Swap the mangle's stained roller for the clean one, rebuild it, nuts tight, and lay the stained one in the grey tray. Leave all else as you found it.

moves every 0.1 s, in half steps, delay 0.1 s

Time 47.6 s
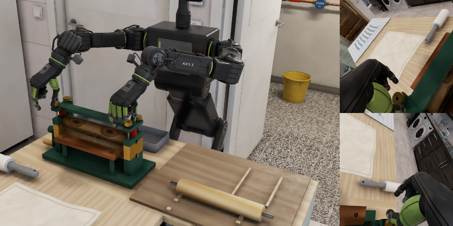C525 R404641563499600500421500439019t518525624i515574626m506544574r490540566l479539560e411610654 L468642535500600500579500562033t514489625i515427625m506456574r490460566l479461560e551612584

R509500535t498495500 L487498466t501490499
R492502533t496497500 L508498467t497492499
R477498524t496500500 L529498476t493495499
R471496507t496503500 L541498492t493499500
R468496489 L544500510t493504501e545500491
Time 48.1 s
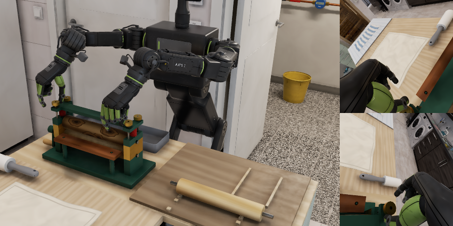C525 R402642571500600500421500439029t515515625i515574626m506544574r490540566l479539560e406611659 L467642528500600500579500562015t519472623i515427625m506456574r490460566l479461560e549612585

R480496476t500506500 L533502527t496509502
R494496468 L516502539t499512502
R511496470t505504500 L495500538t503509501
R529500476t506501500 L476498529t505504500
R537500493t506498500 L466498511t505501500
